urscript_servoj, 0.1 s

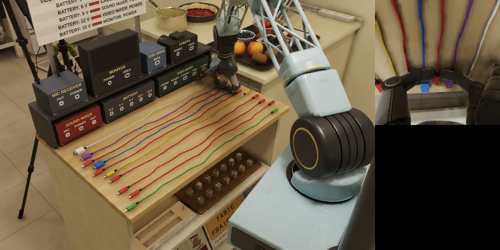R joints 36 54 -9 86 3 32 -34, 647 -553 5, 6 -17 -98, 98 -16 9, 14, tips 0 -20 157, 30 124 157, 0 17 160, -30 124 157. Torso joints 493. Camera -56 687 832, 48 -65 -59, -81 -59 0
servoj([0.6233, 0.9375, -0.1555, 1.4946, 0.0611, 0.5549, -0.5852])
rq_move(232)
set_thumb([0.000, -0.020, 0.157])
set_index([0.030, 0.124, 0.157])
set_middle([0.000, 0.017, 0.160])
set_ring([-0.030, 0.124, 0.157])
set_torso([0.493])

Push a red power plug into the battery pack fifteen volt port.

servoj([0.6273, 0.9408, -0.1525, 1.4926, 0.0626, 0.5495, -0.5878])
set_thumb([0.000, -0.019, 0.158])
set_middle([0.000, 0.016, 0.160])
